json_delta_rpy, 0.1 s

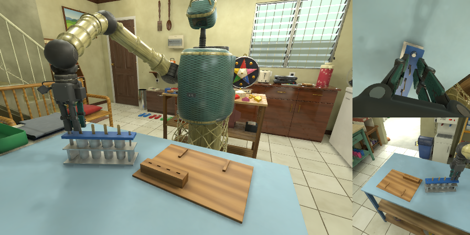R 865 -160 141, 0 0 -100, -89 -46 0, 22. Camera 1193 415 363, -84 -44 -32, -47 88 1

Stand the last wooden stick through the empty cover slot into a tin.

{"arm": {"position": {"x": 0.2, "y": -0.2, "z": 5.2}}}
